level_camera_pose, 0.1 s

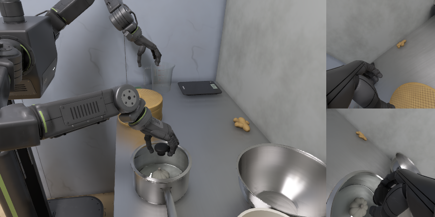R 1 439 547, 2 100 2, 99 -2 15, 37, tips 12 15 104, 17 66 105, 3 64 104, -11 61 102, -24 63 92. L -52 320 942, 0 100 0, -95 0 -32, 60, tips 12 -3 104, 18 -75 105, 3 -75 106, -10 -76 102, -23 -75 91. Camera 570, 1 49 87, 100 -2 0
R500610387502600502599498515037t500500500i500500500m500500500r500500500l500500500 L487580485500600500405500468060t500500500i500500500m500500500r500500500l500500500

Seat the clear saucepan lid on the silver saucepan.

R500610387501600502599498515061t500490500i500510500m501517500r500512500l499512500 Lr500501500
